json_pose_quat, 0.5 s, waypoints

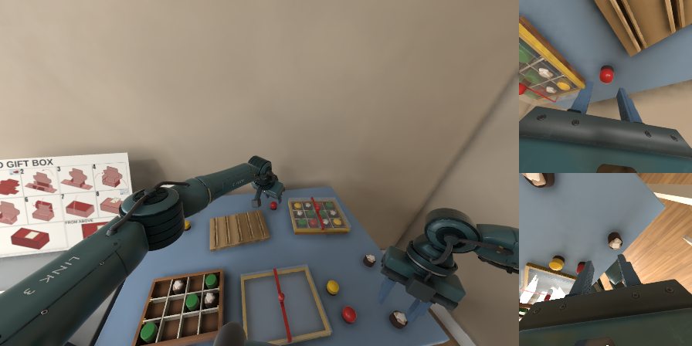R 232 -329 71, -18 18 -97, -70 -72 0, 44. L 622 -135 61, 32 -31 -89, 71 70 1, 44. Base. Camera 117 -12 520, 83 -11 -55, -13 -99 0
{"right": {"position": [0.232, -0.329, 0.071], "rotation": [0.050, -0.919, 0.374, 0.116], "gripper": 0.044}, "left": {"position": [0.622, -0.135, 0.061], "rotation": [0.214, 0.375, 0.898, -0.085], "gripper": 0.044}, "base": [0.000, 0.000, 0.000]}

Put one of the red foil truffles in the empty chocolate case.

{"right": {"position": [0.226, -0.354, 0.065], "rotation": [0.047, -0.919, 0.374, 0.116]}, "left": {"position": [0.622, -0.136, 0.060], "rotation": [0.214, 0.375, 0.898, -0.084]}}
